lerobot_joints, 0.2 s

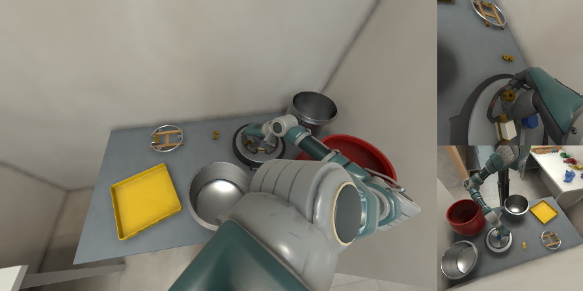R joints -47 38 41 108 66 -50 -23, 282 -485 96, -1 -1 -100, 100 1 -1, 19, tips 17 33 123, 23 68 125, 6 67 125, -10 40 61, -21 39 55. Torso joints 773. Base. Head -48 56. Camera 96 -59 732, 38 -41 -83, -74 -67 0
{"j1.pos": -47.0, "j2.pos": 38.3, "j3.pos": 40.8, "j4.pos": 108.3, "j5.pos": 66.2, "j6.pos": -49.8, "j7.pos": -23.0, "grip.pos": 20, "thumb_x.pos": 17.2, "thumb_y.pos": 33.1, "thumb_z.pos": 123.4, "index_x.pos": 22.7, "index_y.pos": 67.8, "index_z.pos": 124.7, "middle_x.pos": 6.3, "middle_y.pos": 67.3, "middle_z.pos": 124.6, "ring_x.pos": -9.7, "ring_y.pos": 39.9, "ring_z.pos": 61.0, "little_x.pos": -20.6, "little_y.pos": 39.4, "little_z.pos": 55.3, "t1.pos": 773.0, "forward.pos": 0.0, "left.pos": 0.0, "turn_left.pos": 0.0, "pan.pos": -48.0, "tilt.pos": 55.9}

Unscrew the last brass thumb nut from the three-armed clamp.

{"j1.pos": -46.4, "j2.pos": 46.0, "j3.pos": 39.4, "j4.pos": 98.9, "j5.pos": 89.1, "j6.pos": -56.9, "j7.pos": -57.8, "grip.pos": 4, "thumb_x.pos": 16.9, "thumb_y.pos": 48.9, "thumb_z.pos": 118.0, "index_x.pos": 22.6, "index_y.pos": 60.4, "index_z.pos": 123.2, "middle_x.pos": 6.2, "middle_y.pos": 58.3, "middle_z.pos": 121.5, "ring_x.pos": -9.7, "ring_y.pos": 40.0, "ring_z.pos": 59.3, "little_x.pos": -20.7, "little_y.pos": 39.4, "little_z.pos": 54.0, "t1.pos": 774.1, "forward.pos": -0.1, "left.pos": 0.2, "turn_left.pos": 0.0, "pan.pos": -48.0, "tilt.pos": 55.9}
